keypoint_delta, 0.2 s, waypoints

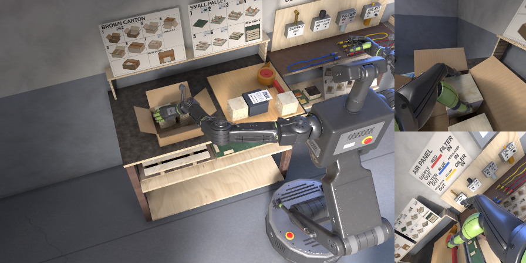R 717 1159 1495, -96 15 24, 26 9 96, 96, tips 15 -12 123, 21 106 124, 4 106 125, -13 107 122, -28 104 102. L -255 1371 1275, -29 76 59, 93 8 35, 83, tips 16 4 125, 21 -96 127, 4 -94 126, -13 -94 122, -28 -98 106. Base. Camera 1481, -4 77 63, 100 6 0

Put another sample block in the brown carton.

R500500500501500500500500500 L500519503485499495513501505t500451496i499519502m501514498r501506500l501501501 B500500500
